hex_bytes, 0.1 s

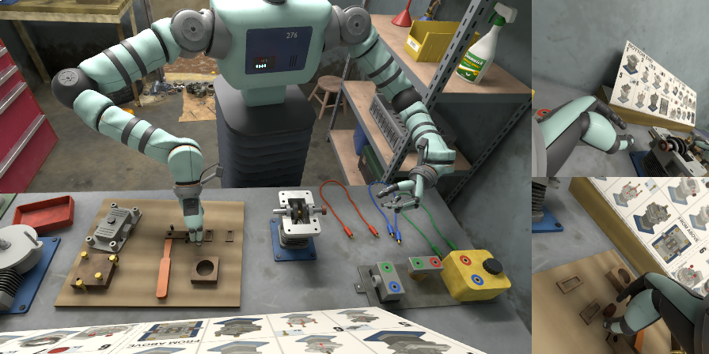R -130 636 398, 0 100 0, 15 0 -99, 19, tips 13 17 105, 13 62 106, 5 37 62. L 314 520 441, -96 26 -9, -9 0 100, 5, tips 13 -26 104, 13 -52 105, 5 -37 62. Base. Camera 678, 4 72 69, 100 -6 0

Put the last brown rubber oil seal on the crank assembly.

7FA7F682B800800800DCB80081A8008007E6800800800800800800800800800800EDF800800800800800800800800800800800800
